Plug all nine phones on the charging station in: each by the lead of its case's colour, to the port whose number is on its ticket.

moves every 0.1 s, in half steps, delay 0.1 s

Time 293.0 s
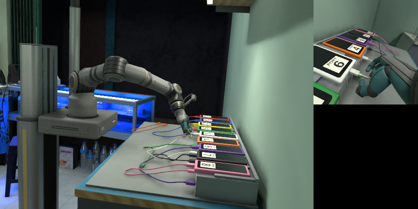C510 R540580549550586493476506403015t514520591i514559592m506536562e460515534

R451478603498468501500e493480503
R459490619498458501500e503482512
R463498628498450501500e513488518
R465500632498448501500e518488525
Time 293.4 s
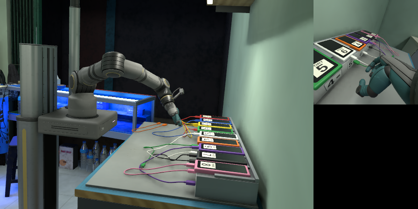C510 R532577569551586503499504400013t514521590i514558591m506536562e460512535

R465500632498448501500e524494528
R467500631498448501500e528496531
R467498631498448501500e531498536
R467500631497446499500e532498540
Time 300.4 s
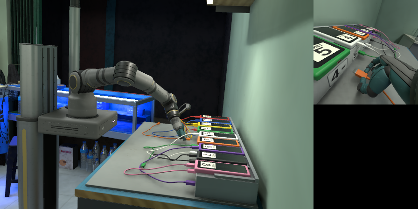C510 R540594563549587490480500402006t515526590i516550592m506538553e471521543

hold
Rm500499502
R501500502
hold
hold
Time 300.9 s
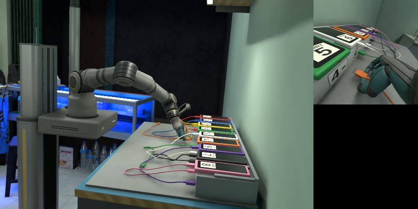C510 R540594564549587490480500402005t515526591i515550592m506537555e471521543

hold
R514498496500494500500
R526498494500486500500
R533498491498484501500e499504498
R530498493498488501500e503508501
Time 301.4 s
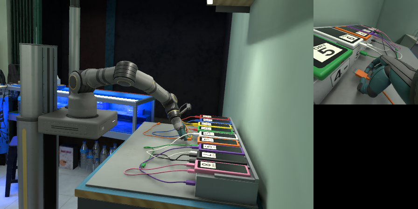C510 R542594563549587492485500401005t515526591i515550592m506537555e471521543

R522498494
R514498498
R510500498
R508500498
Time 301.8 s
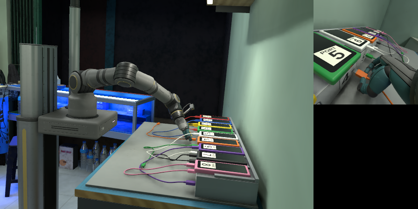C510 R546593562549587493488499401005t515526591i515550592m506537555e471522544

hold
hold
Rt501504498
Rt501505498i500495498m500501499
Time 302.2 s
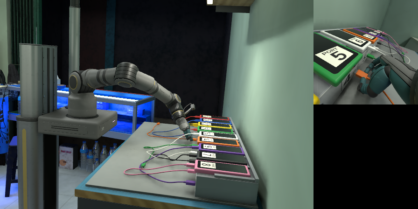C510 R547594562549587493488499401005t514526591i515550592m506537555e472523544

Rt502506498i501494497
Rt501507498i501493497
Rt502510496i502490495
R504500498t502514493i503487492m500500499
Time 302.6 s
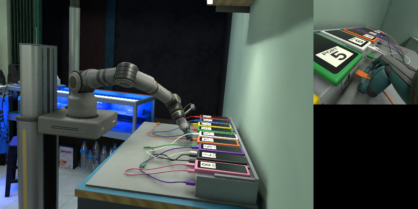C510 R547593562549587493488499401006t515526591i515550592m506538554e472522544

R505500497500506500500t502517491i503485490
R508500498502510499500t503519490i504483488
R510498498504514498500t503521489i504481487
R512498497505516497500t504522487i505479485
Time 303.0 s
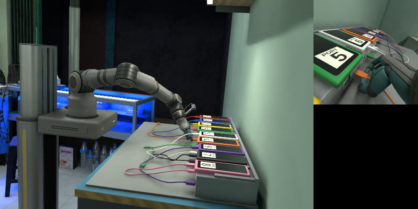C510 R547594562549587492484500401005t514526590i515550592m506538553e473523545

R514498496506516499500
R514498498508516498500i505479484
hold
R512500497
